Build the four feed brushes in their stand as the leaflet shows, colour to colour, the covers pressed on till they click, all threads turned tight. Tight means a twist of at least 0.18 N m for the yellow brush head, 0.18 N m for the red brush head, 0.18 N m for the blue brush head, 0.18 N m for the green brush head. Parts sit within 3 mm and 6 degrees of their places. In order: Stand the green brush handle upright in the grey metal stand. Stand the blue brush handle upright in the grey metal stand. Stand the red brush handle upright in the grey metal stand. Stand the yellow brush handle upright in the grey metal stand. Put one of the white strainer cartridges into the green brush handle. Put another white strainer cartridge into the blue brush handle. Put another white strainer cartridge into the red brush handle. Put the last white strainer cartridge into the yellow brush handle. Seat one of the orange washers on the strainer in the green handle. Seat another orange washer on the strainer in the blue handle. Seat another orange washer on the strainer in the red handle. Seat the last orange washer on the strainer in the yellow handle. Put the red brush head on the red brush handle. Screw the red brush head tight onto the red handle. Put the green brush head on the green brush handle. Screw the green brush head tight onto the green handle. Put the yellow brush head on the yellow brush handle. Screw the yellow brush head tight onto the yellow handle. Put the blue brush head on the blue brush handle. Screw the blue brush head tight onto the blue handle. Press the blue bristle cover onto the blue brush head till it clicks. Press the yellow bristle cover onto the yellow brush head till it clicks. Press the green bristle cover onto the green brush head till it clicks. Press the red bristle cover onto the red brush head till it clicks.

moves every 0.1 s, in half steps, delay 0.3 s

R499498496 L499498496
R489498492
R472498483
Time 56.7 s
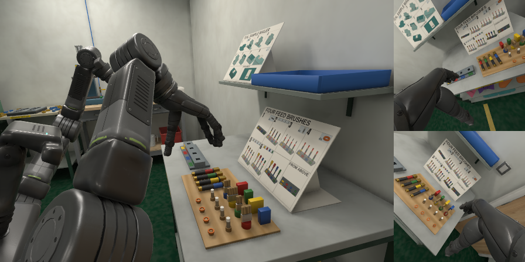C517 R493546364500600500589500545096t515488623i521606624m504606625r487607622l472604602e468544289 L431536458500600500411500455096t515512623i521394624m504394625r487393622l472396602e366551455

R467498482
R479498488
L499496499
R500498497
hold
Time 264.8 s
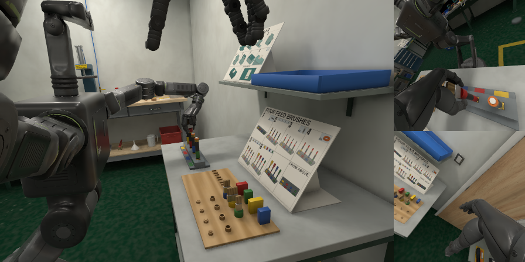C517 R500494316501600500598499520096t515488623i521606624m504606625r487607622l472604602e449510279 L486581529500600500564500577032t515476624i524430625m506430625r490458557l478459551e432524532

L497500500500396500500r500501505l500500503
L496498501500388500500r500500502l500500502
L496498501500384500500r500500502e391510531
L499496501499384499500
L499496499500386497500l501500501
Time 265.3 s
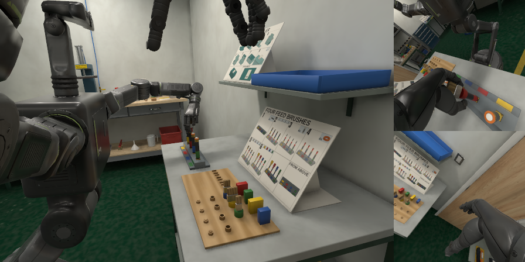C517 R500494316501600500598499520096t515488623i521606624m504606625r487607622l472604602e449510279 L487582529500600500521500598032t515477624i523429625m506429625r490460565l478460558e425525536

L499498499500386497500
L500496497500388497500l500501501
L501498499499394499500
L501498499499402499500
L501498499500404500500
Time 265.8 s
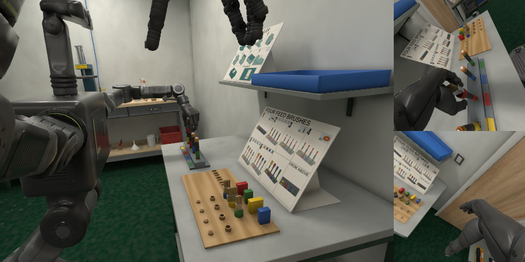C517 R500494316501600500598499520096t515488623i521606624m504606625r487607622l472604602e449510279 L486582529499600500432499573032t515477624i523429625m506429625r490460566l479460559e399529541

L501498499501408499500
L500498500500408500500
L500498500500406500500
L503498500500400500500
Re501500501 L503500500500398500500e555468504
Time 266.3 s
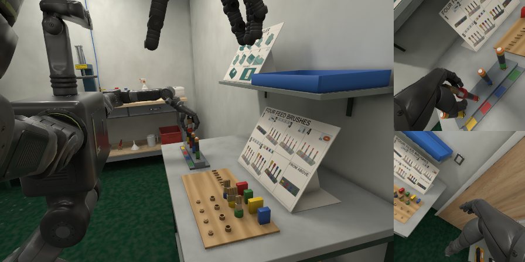C517 R500494316501600500598499520096t515488623i521606624m504606625r487607622l472604602e449510279 L486581529500600500400500501032t515477624i523429625m506429625r490460566l478461560e385535541

L503500500500392500500
L503498503501388501500
L501500501501386501500e613448485
L501500501501386501500
L500498500500384503500e609458472
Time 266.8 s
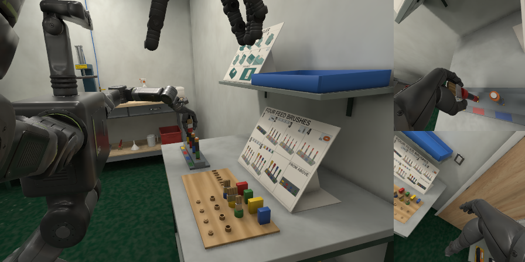C517 R500494316501600500598499520096t515488623i521606624m504606625r487607622l472604602e449510279 L486581529501600499434500425032t515477624i523429625m506429625r490460566l478461560e394530542

L500500500500384503500
L500498500500398503500t500496500i500505500m500505500
L499500499500422503500
L497498500500452503500t500496500i500505500m500505500e535494484
Lt500496500i500505500m500505500
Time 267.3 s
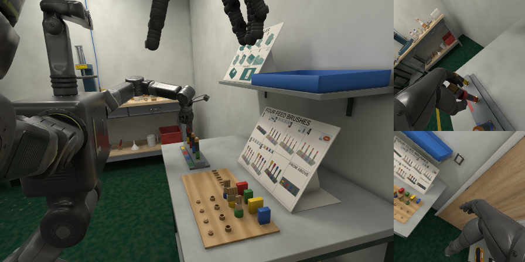C517 R500494316501600500598499520096t515488623i521606624m504606625r487607622l472604602e449510279 L487581529501600500523500403032t515477624i523429625m506430625r490460566l478461560e419520537

L499498501t500501500i500505500m500501500
Lt501494498i500503499m500503498r500500499l501500499
Lt502485496i499505498m500506497r500500497l501500497
Lt503478494i499507497m500509496
Lt502480494i499509497r500500497l501500497
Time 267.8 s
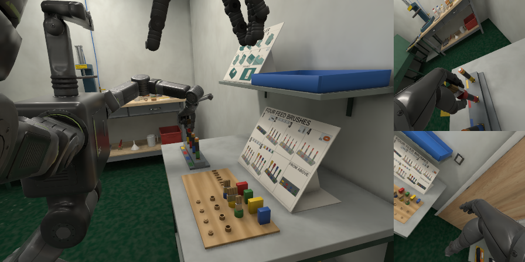C517 R500494316501600500598499520096t515488623i521606624m504606625r487607622l472604602e449510279 L487581529500600500550500413025t514475625i524436626m506435626r490460566l478461560e427519534

Li499510497m499510496r500500497l501500497
Lt503478493i498512497m499511496
L499498501500512500500t504467486i497518493m499517492r499500497l500500498
L499498501500528500500t505462482i496520492m499519491l500499498
L499498501500558500500t505461482i496521492m499520491r500499497
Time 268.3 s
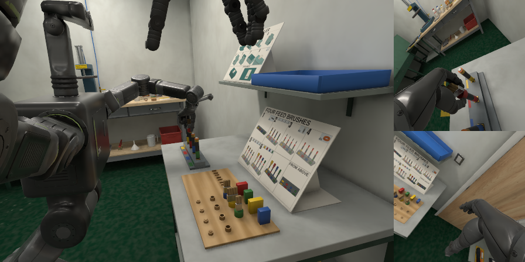C517 R500494316501600500598499520096t515488623i521606624m504606625r487607622l472604602e449510279 L487581529500600500550500413021t515472624i524436625m506436625r491460561l480461555e427519534

L499498501500584500500l500499498
L497500500499600499500r500499498e417512528
L497500500499604499500i498522491m501518491l500499499
L497500500500606500500
L500500500500606500500t501461481r500499499l500499499
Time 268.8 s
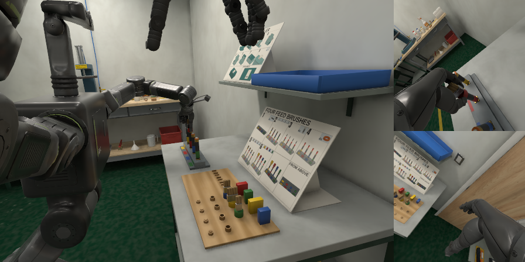C517 R500494316501600500598499520096t515488623i521606624m504606625r487607622l472604602e449510279 L487581529500600500509500400019t517471624i523436625m504438625r490459558l479460552e420520536

L501500501500606500500
L501500501499604499500
L500500500500592497500m500517492r499499499
L500500500500576497500
L500500500499568499500
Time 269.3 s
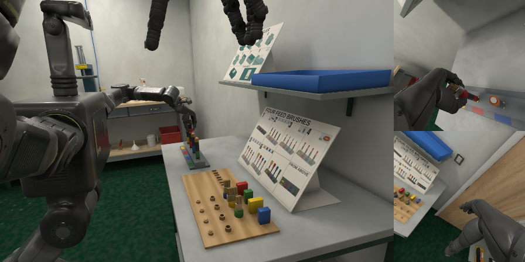C517 R500494316501600500598499520096t515488623i521606624m504606625r487607622l472604602e449510279 L486581529499600500428499430019t516471624i524436625m505438625r490458556l478459551e398528541

L501500501499566499500
L501500501499570499500
L500500500500572500500
L500500500500576500500t500462481
L500500500500574500500
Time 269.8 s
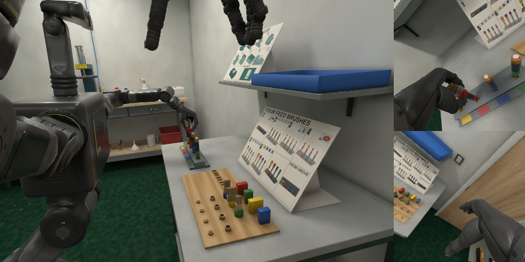C517 R500494316501600500598499520096t515488623i521606624m504606625r487607622l472604602e449510279 L486581529500600500401500486019t517471624i524436625m505438625r490457556l478458551e386535541

L500498500500550500500
L501498499500524500500t498470488i496518493m501515493
Lt497488497i499508498m501505498
Lt498501500i501500500m500499500
L499500499500502500500t498501500i501499500m500498500
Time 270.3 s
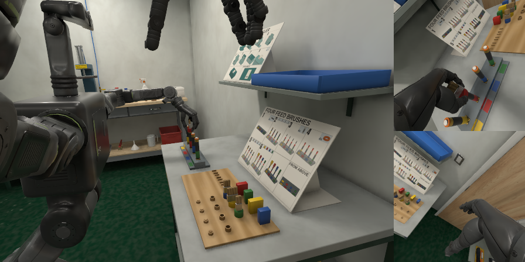C517 R500494316501600500598499520096t515488623i521606624m504606625r487607622l472604602e449510279 L486581529500600500407500536017t521469623i525435625m504439625r490457556l478458551e388534541

L500500500t498501500i500499500m500497500
L500500500t498501500i500498500m500497500
Lt498505499i500496499m500494500r500500501l500500501
Lt496505500i499495500m501493500r500500503l500501504
Lt496504500i499498500m502495500r501503505l501503504
